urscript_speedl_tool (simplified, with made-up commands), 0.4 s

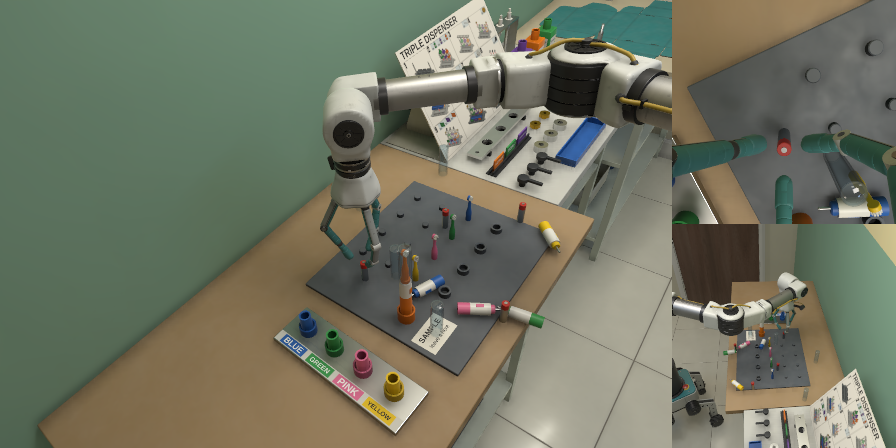R -27 680 654, 0 100 0, 100 0 -7, 34, tips 0 -23 199, 20 12 200, -20 12 200. Base. Camera 1610, -8 67 74, 99 11 0

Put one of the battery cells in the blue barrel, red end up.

speedl(in_tool([-0.002, 0.001, 0.032, 0.00, 0.00, 0.00]), a=5)
rq_move(230)
set_thumb([0.000, 0.025, -0.005])
set_index([-0.033, -0.020, -0.010])
set_middle([0.033, -0.017, -0.010])
set_base([0.000, 0.000, 0.000])
